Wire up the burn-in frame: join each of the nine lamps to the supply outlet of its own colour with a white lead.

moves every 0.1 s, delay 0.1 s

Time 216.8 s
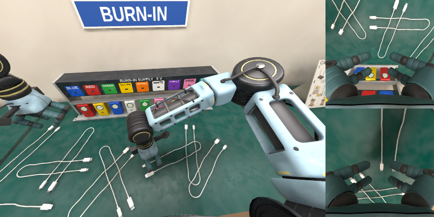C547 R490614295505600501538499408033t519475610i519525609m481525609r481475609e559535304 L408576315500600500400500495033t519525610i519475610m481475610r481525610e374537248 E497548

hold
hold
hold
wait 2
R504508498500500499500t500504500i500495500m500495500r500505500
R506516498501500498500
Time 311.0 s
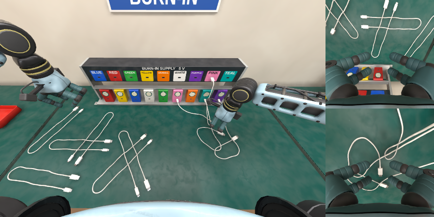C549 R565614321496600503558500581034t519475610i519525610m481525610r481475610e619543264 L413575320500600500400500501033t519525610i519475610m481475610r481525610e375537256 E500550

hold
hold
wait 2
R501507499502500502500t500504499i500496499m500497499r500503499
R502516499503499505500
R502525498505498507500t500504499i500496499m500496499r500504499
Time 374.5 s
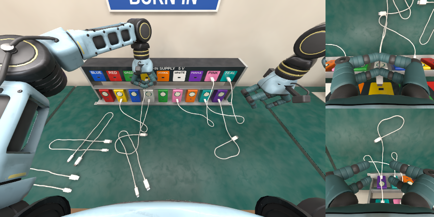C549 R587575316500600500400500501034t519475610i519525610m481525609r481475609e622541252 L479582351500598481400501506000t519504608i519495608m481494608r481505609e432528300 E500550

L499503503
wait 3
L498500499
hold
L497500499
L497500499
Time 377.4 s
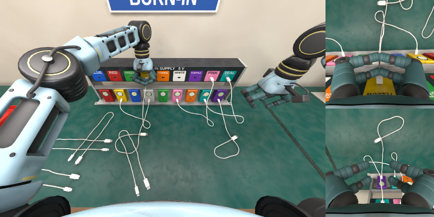C549 R587575317500600500400500501034t519475610i519525610m481525609r481475609e622541253 L478584360500598482400501506000t519504608i519495608m481494608r481505609e441534303 E500550

hold
hold
hold
L498500502t500487487i500520478
L498500501t500494493i500513486m500513486r500487486
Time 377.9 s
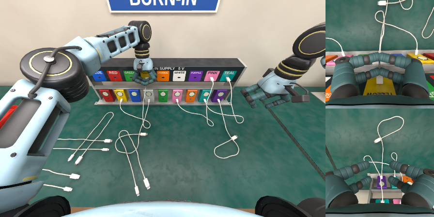C549 R587575317500600500400500501034t519475610i519525610m481525609r481475609e622541253 L479584360500598482400501505000t519504607i519495608m481494608r481505609e442534304 E500550

Lt500509500i500496497m500496497r500505497
L498500500t500516502i500482501m500483501r500518501
Lt500519503i500480503m500480502r500521502
L498499497t500514502i500484503m500479503r500522503
L498498490501500500500m500489501r500510501
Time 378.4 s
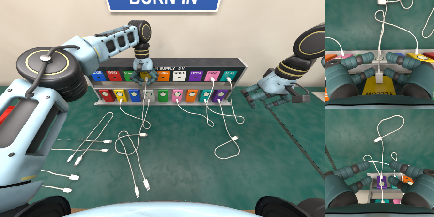C550 R587576317500600500400500501034t519475610i519525610m481525609r481475609e622541251 L478584359500598482400501505028t519522610i519478609m481477609r481523609e441533302 E500550

L498496482503500500500m500497500r500503500e476485495
L496495471504500500500
L491494461505500500500m500501500r500499500
L479492452504500500500
L466491447504499499500e434479472
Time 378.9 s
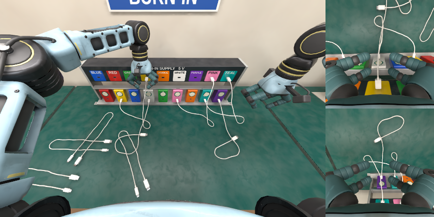C549 R587575316500600500400500501034t519475610i519525610m481525609r481475609e622541252 L476582349499599487400500505034t519525610i519475609m481475609r481525609e425526298 E500550

L452490450504499499500e431484466
L441491456504499499500e432490461
L434492463504499500500m500499500r500501500
L431493467504499500500
L429494470503499501500
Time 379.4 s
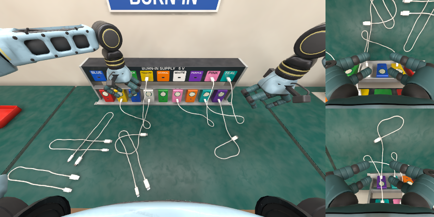C549 R587575317500600500400500501034t519475610i519525610m481525609r481475609e623541252 L455579334501600494400501504034t519525610i519475609m481475609r481525610e399522284 E500550

L428494471503499501500e449515451
L428493472503498501500e454518449
L429493473504498501500
L433494474
L438495476
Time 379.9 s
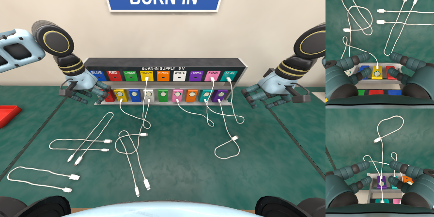C549 R587575317500600500400500501034t519475610i519525610m481525609r481475609e623541252 L428577324501600500400501502034t519525610i519475609m481475609r481525610e380530264 E500550

L449496480500499501500
L460496485
L474498490
hold
hold
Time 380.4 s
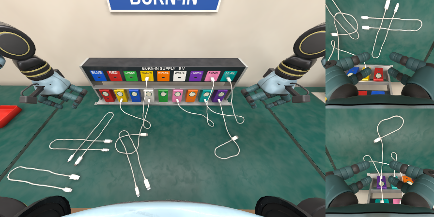C549 R587575317500600500400500501034t519475610i519525610m481525609r481475609e623541252 L413576319500600500400500501034t519525610i519475609m481475609r481525610e374537254 E500550

hold
hold
hold
L500499499
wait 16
R498500499
R491502499500503500500
R480506498500507500500
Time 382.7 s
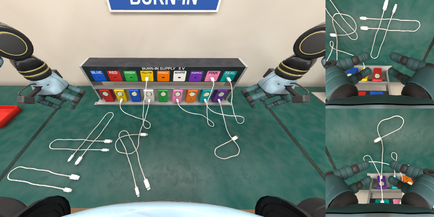C549 R587575317500600500400500501034t519475610i519525610m481525609r481475609e623541252 L412576319500600500400500501034t519525610i519475609m481475609r481525610e374537254 E500550

R467510498500512500500e495492512
R456513498499516500500
R445516498499519500500
R438518497499522500500
R434520496499523501500
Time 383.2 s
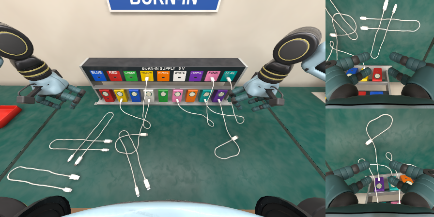C549 R573580317501600499402501520034t519475610i519525610m481525609r481475609e619537260 L412575319500600500400500501034t519525610i519475609m481475609r481525610e374537254 E500550

R432520496500524501500e475486539
R431520496500524501500e471486541
R431520496500525501500e466486542
R431520496500525502500e462489542
R434520497500524502500e460492540
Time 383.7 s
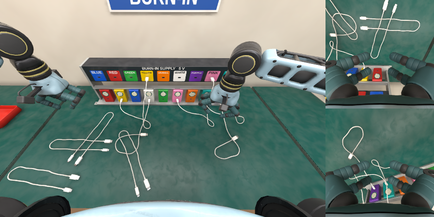C549 R546588316501600498413501550034t519475610i519525610m481525609r481475609e608532276 L412576319500600500400500501034t519525610i519475609m481475609r481525610e374537254 E500550

R451515497500517502500
hold
hold
hold
hold
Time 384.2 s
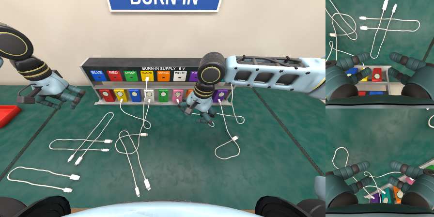C549 R532592316499600498424501565034t519475610i519525610m481525609r481475609e601531283 L412576319500600500400500501034t519525610i519475609m481475609r481525610e375537254 E500550

hold
hold
hold
L502499499
R502500499 L503499499
hold
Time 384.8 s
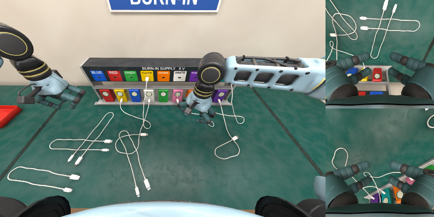C549 R531592316499600498424500565034t519475610i519525610m481525609r481475609e601531284 L413576319500600500400500501034t519525610i519475609m481475609r481525610e374537254 E500550

L502499499
hold
hold
R480506499500508500500
R459512498500515500500
R441517498499521501500e452497531
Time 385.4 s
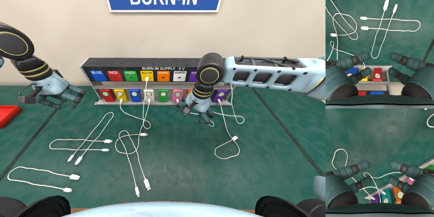C549 R529593316499600498426500567034t519475610i519525610m481525609r481475609e600531284 L413575319500600500400500501034t519525610i519475609m481475609r481525610e374537255 E500550

R434520497499523501500
R432520497500524501500
R432521496500525501500
R432520496501525502500
R431520496501525502500e437507515
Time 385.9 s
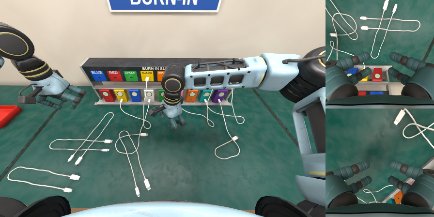C549 R502602316498600498453501588034t519475610i519525610m481525609r481475609e575532298 L413576319500600500400500501034t519525610i519475609m481475609r481525610e375537254 E500550

R431520496501525502500e435510511
R431521496500524502500e433511506
R431522496500524502500
R434522496501524502500
R442523496501522502500
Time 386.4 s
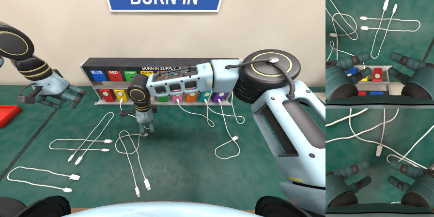C549 R475610315497600498484501599034t519475610i519525610m481525609r481475609e549536301 L413575319500600500400500501034t519525610i519475609m481475609r481525610e375537254 E500550

R454523497501519502500
R472521497501513502500
R489518498501508502500
R499513499
R503508499
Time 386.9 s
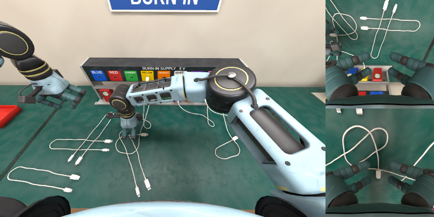C549 R464617315496600499501501600034t519475610i519525610m481525609r481475609e538541299 L413575319500600500400500501034t519525610i519475609m481475609r481525610e375537255 E500550

hold
hold
R501500499
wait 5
L502499499
hold
hold
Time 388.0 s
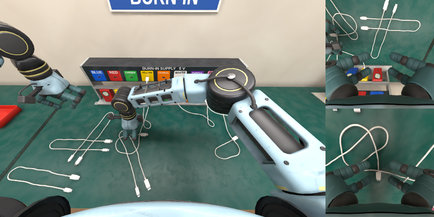C549 R464619315495600500502500600034t519475610i519525610m481525609r481475609e539542299 L413575319500600500400500501034t519525610i519475609m481475609r481525610e375537255 E500550

hold
hold
R512502498500500497500t500502499i500497499m500497499r500503499
R523506497500500493500t500508496i500488494m500488494r500512494e504496501
R536510497500500490500t500502499i500497499m500496499r500504499e511494502
R542514496500501489500t500508495i500488493m500488493r500512493e514496503
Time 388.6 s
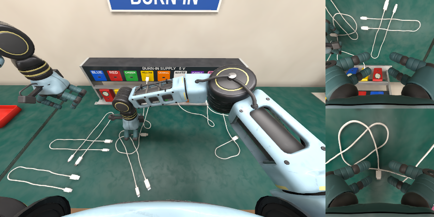C549 R466620315497600500502500600028t519477608i519522608m481522608r481478608e540542300 L413575319500600500400500501034t519525610i519475609m481475609r481525610e375537255 E500550

R537517496500501489500t500500502i500502503m500502503r500497503e508500502
R527518497500500490500i500503503m500503503
R515517498500500492500t500498502
R508515498r500497502
R503511499
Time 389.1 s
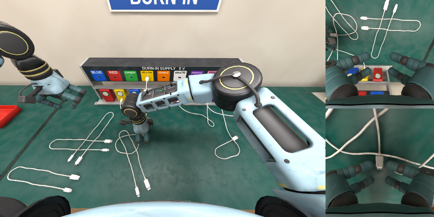C549 R479626314511599500502500600023t519480609i519519609m481519608r481480608e542541300 L413575319500600500400500501034t519525610i519475609m481475609r481525610e375537255 E500550

R502508499
hold
R501502499
hold
hold
Rt500505500i500495500m500495500r500505500
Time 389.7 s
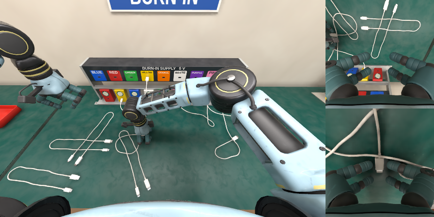C549 R479629314513599500503500600024t519480609i519520609m481520609r481480609e541543300 L413575319500600500400500501034t519525610i519475609m481475609r481525610e375537255 E500550

hold
Rt500505500m500495500r500505500
Rt500505500i500495500m500495500r500505500
Rt500505500i500495500m500495500r500505500
Rt500500501i500500501m500495500r500505500
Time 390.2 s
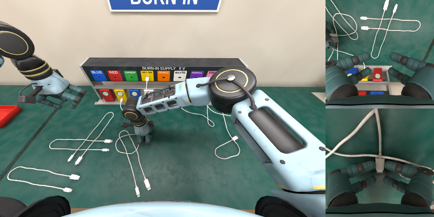C549 R479629314513599500503500600012t519487609i519515609m481513609r481486609e541543300 L413575319500600500400500501034t519525610i519475609m481475609r481525610e375537255 E500550

Rt500499500i500501500m500495500r500505500
Rm500495500r500505500
Rm500495500r500505500
Rm500495500r500505500
Rm500495500r500505500
